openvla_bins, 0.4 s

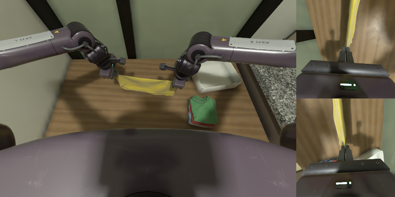R 139 -88 640, -5 17 98, 16 -97 17, 2. L -177 -135 660, 12 20 97, -15 97 -18, 2. Base. Head 0 64. Camera 722, 0 -43 -90

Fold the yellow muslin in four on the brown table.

126 150 141 136 130 127 0 126 150 143 136 130 128 12 128 128 128 128 128
